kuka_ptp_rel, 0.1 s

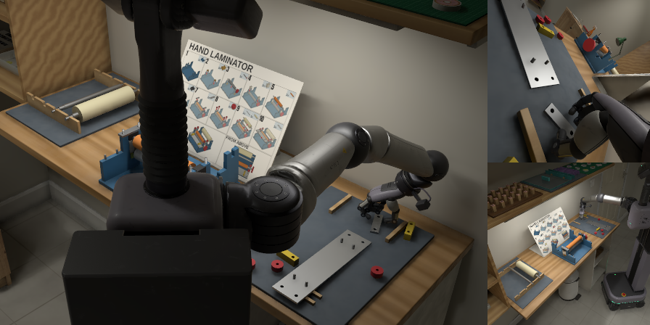R joints 93 33 -45 46 -102 89 38, 444 -471 876, 0 0 -100, 39 92 0, 18, tips 14 18 91, 14 61 92, 5 36 62, -8 34 55. Torso joints 816. Base. Camera -698 -66 1779, 84 -6 -54, -5 -100 2

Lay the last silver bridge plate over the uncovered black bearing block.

PTP_REL {A1 -0.26, A2 0.20, A3 0.06, A4 -0.42, A5 0.06, A6 0.08, A7 0.12}
GRIP(18.5)
